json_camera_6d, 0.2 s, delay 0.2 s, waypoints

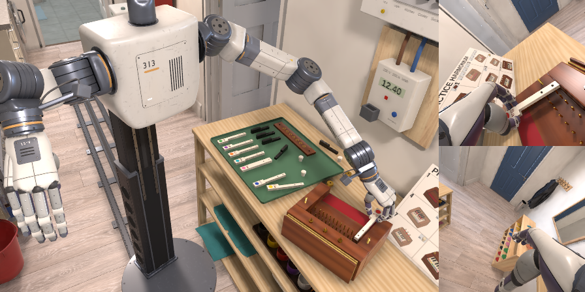R -285 107 640, 0 79 61, 37 57 -73, 96, tips 15 -12 123, 21 106 124, 4 106 125, -13 107 122, -28 104 102. L 511 227 1197, 7 77 64, -70 -42 58, 18, tips 14 -29 124, 24 -62 126, 6 -63 125, -10 -43 56, -22 -42 51. Base. Camera 1056, 0 -79 -61
{"right": {"position": [-0.285, 0.107, 0.640], "rotation": [0.930, -0.222, 0.293, 0.367, 0.573, -0.732], "gripper": 0.096, "thumb": [0.015, -0.012, 0.123], "index": [0.021, 0.106, 0.124], "middle": [0.004, 0.106, 0.125], "ring": [-0.013, 0.107, 0.122], "little": [-0.028, 0.104, 0.102]}, "left": {"position": [0.511, 0.227, 1.197], "rotation": [-0.713, 0.483, -0.509, -0.698, -0.420, 0.580], "gripper": 0.018, "thumb": [0.014, -0.029, 0.124], "index": [0.024, -0.062, 0.126], "middle": [0.006, -0.063, 0.125], "ring": [-0.010, -0.043, 0.056], "little": [-0.022, -0.042, 0.051]}, "base": [0.000, 0.000, 0.000]}

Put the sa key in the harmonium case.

{"right": {"position": [-0.285, 0.106, 0.640], "rotation": [0.927, -0.225, 0.301, 0.376, 0.572, -0.729], "gripper": 0.096, "thumb": [0.015, -0.012, 0.123], "index": [0.021, 0.106, 0.124], "middle": [0.004, 0.106, 0.125], "ring": [-0.013, 0.107, 0.122], "little": [-0.028, 0.104, 0.102]}, "left": {"position": [0.511, 0.232, 1.204], "rotation": [-0.698, 0.510, -0.503, -0.710, -0.402, 0.578], "gripper": 0.004, "thumb": [0.016, -0.046, 0.120], "index": [0.022, -0.052, 0.123], "middle": [0.006, -0.056, 0.123], "ring": [-0.010, -0.043, 0.056], "little": [-0.021, -0.041, 0.052]}, "base": [-0.001, 0.000, 0.000]}
